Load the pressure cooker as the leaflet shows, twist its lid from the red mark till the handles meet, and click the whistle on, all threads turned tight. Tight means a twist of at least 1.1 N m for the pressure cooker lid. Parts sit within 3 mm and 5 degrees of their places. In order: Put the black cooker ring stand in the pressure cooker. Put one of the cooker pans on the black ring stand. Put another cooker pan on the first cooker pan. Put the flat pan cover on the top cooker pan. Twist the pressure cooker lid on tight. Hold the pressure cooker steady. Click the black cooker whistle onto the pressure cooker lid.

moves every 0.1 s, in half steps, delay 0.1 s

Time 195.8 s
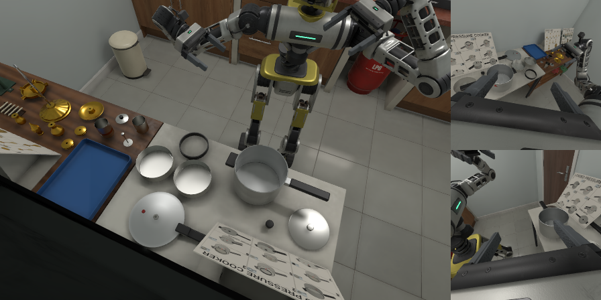C560 R494642423581535452451496413110e461681491 L582614411418543463458497590110e669637396

hold
R495514494504506502500
R489536483511516504493
R480564472521528507500
R472586461529538510496
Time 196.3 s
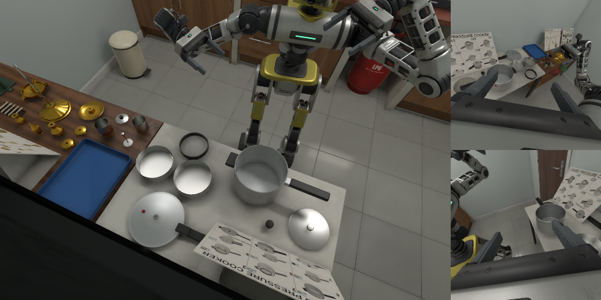C560 R492646422578538449446498416103e462682492 L582614411418543463457497590110e669637396

R468598457531544513500
R465602456532546515496
R465602459532548515500
R465600459534548514495
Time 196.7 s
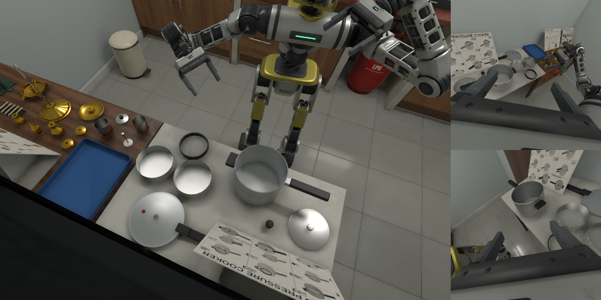C560 R485668412553558439420510441095e464684498 L582614411418543463457497590110e669637396

R466600461533546512500
R466600463531546513497
R467600465532546515500
R468600467534546514496
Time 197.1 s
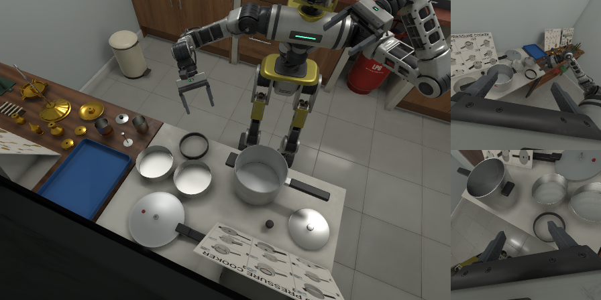C560 R479687404530575441406513469087e462681501 L582614411418543463457497590110e669637396

R468600469533548512500e481476454
R468600472531548513500e495506440
R473588478528542513500e508528437
R482570487523532510500
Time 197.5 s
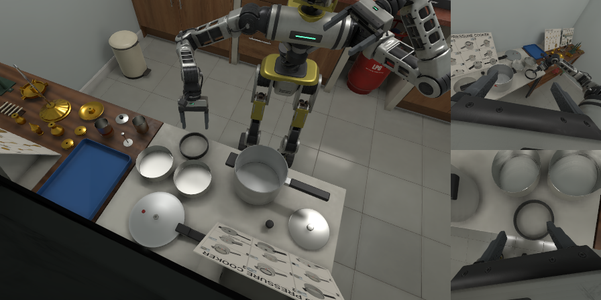C560 R471711397501591458401505509083e458676492 L582614411418543463457497590110e669637396

R491544495515520506500
R496518498
R500504500501502502500
hold
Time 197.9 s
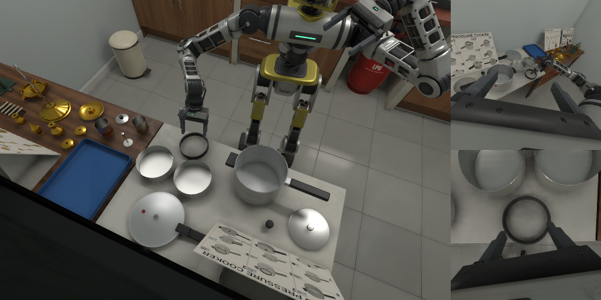C560 R469719396493594467402500522083e461681484 L582614411418543463457497590110e669637396

hold
R500502497
R499516493504500499500
R497534490506500498500
R497550487509500498500
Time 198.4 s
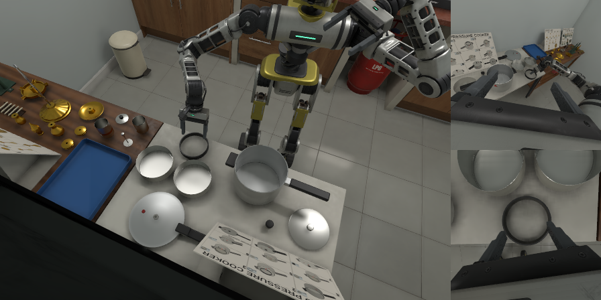C560 R469721396493594468402500522083e461682483 L582614411418543463458497590110e669637396

R498554484509500498500
R499548486
R497540490
R498528494
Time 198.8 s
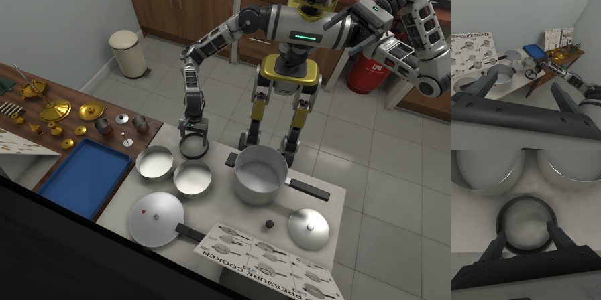C560 R469731392494596473402500522083e464686479 L582614411418543463457497590110e669637396

R499514496500500500522
R500506497
R500504497
hold
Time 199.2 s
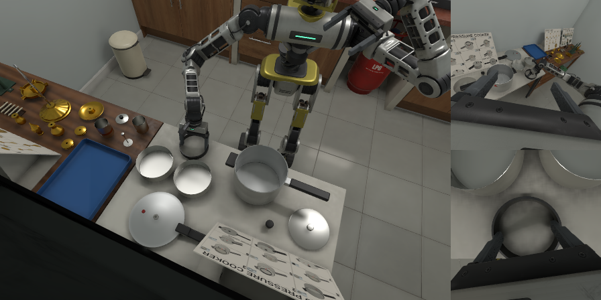C560 R468735391494596473402500522103e465687478 L582614411418543463457497590110e669637396

hold
hold
R500482500
R500456500
R505422496498496501500
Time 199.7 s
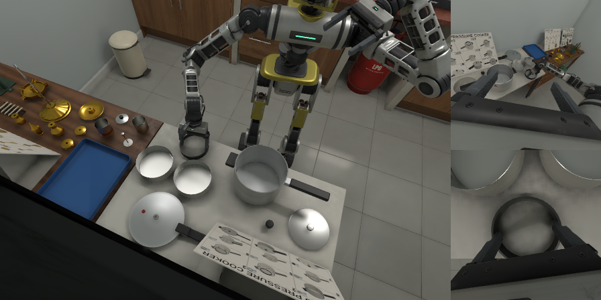C560 R468735391494596473402500522102e465687478 L582614411418543463458497590110e669637396

R512404493
R520398487500494500500
R532404479502494499500
R546412471500494500500
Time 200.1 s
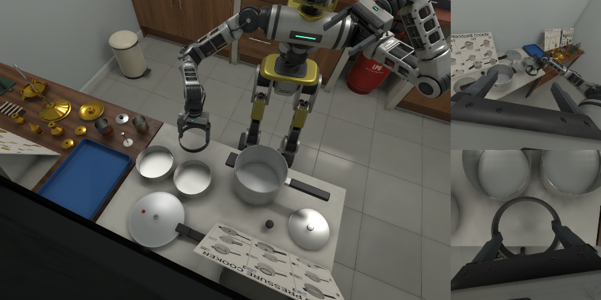C560 R470718390494596472402500520102e462682474 L582614411418543463457497590110e669637396

R557420465500494500500e508476430
R567432459500494500500e505460427
R573444454500494500500e507450425
R580456449e513450426
